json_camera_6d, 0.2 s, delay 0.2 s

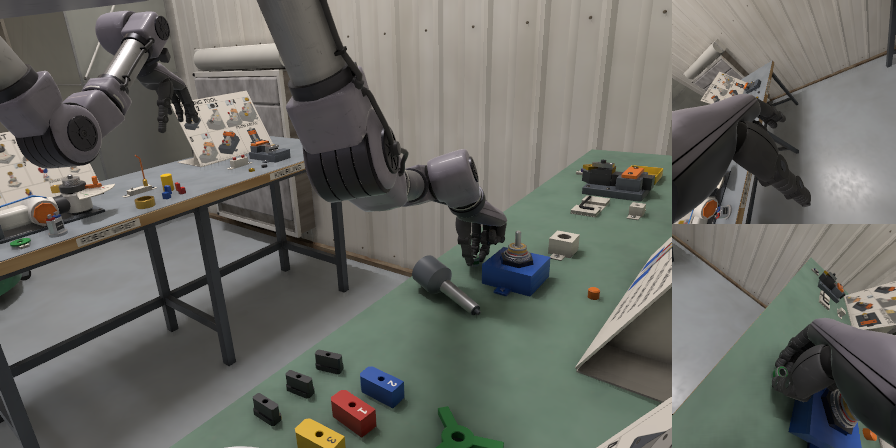R 271 64 980, 8 93 36, 66 -32 68, 12, tips 15 33 124, 22 60 126, 5 60 125, -11 40 63, -27 38 56. L -360 -231 1129, 8 93 36, -29 37 -88, 96, tips 15 12 123, 26 -105 124, 5 -106 125, -16 -106 122, -40 -102 103. Base. Camera 455, -8 -93 -36
{"right": {"position": [0.271, 0.064, 0.980], "rotation": [-0.743, -0.183, 0.644, 0.664, -0.318, 0.677], "gripper": 0.012, "thumb": [0.015, 0.033, 0.124], "index": [0.022, 0.060, 0.126], "middle": [0.005, 0.060, 0.125], "ring": [-0.011, 0.040, 0.063], "little": [-0.027, 0.038, 0.056]}, "left": {"position": [-0.360, -0.231, 1.129], "rotation": [0.954, 0.032, -0.299, -0.289, 0.367, -0.884], "gripper": 0.096, "thumb": [0.015, 0.012, 0.123], "index": [0.026, -0.105, 0.124], "middle": [0.005, -0.106, 0.125], "ring": [-0.016, -0.106, 0.122], "little": [-0.040, -0.102, 0.103]}, "base": [0.000, 0.000, 0.000]}

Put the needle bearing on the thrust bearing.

{"right": {"position": [0.280, 0.004, 0.941], "rotation": [-0.749, -0.180, 0.638, 0.656, -0.338, 0.675], "gripper": 0.000, "thumb": [0.017, 0.049, 0.119], "index": [0.021, 0.050, 0.122], "middle": [0.005, 0.052, 0.122], "ring": [-0.011, 0.041, 0.058], "little": [-0.027, 0.038, 0.053]}, "left": {"position": [-0.360, -0.231, 1.129], "rotation": [0.954, 0.032, -0.299, -0.289, 0.367, -0.884], "gripper": 0.096, "thumb": [0.015, 0.012, 0.123], "index": [0.026, -0.105, 0.124], "middle": [0.005, -0.106, 0.125], "ring": [-0.016, -0.106, 0.122], "little": [-0.040, -0.102, 0.103]}, "base": [0.000, 0.000, 0.000]}
